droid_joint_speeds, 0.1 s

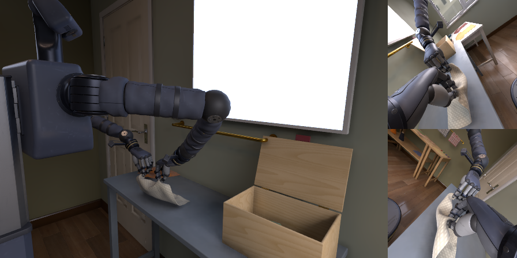R joints 86 47 -126 104 -29 22 88, 422 -101 120, 0 24 -97, 0 97 24, 1, tips 16 43 122, 20 58 125, 4 59 125, -13 54 122, -28 57 109. L joints 68 43 -101 105 107 -26 -52, 419 27 121, 1 -25 -97, -1 97 -25, 0, tips 16 -44 122, 21 -57 125, 4 -52 123, -13 -51 122, -28 -53 109. Torso joints 799. Camera -224 -815 506, 77 62 -15, 63 -77 1

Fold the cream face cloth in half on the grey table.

[-0.03, 0.04, -0.06, 0.13, -0.05, -0.13, -0.02, 1.00, 0.000, 0.000, 0.000, 0.000, 0.000, 0.000, 0.000, 0.000, 0.000, 0.000, 0.000, 0.000, 0.000, 0.000, 0.000, -0.02, 0.03, -0.08, 0.10, -0.14, 0.10, 0.10, 1.00, 0.000, 0.000, 0.000, 0.000, 0.000, 0.000, 0.000, 0.000, 0.000, 0.000, 0.000, 0.000, 0.000, 0.000, 0.000, 0.000]
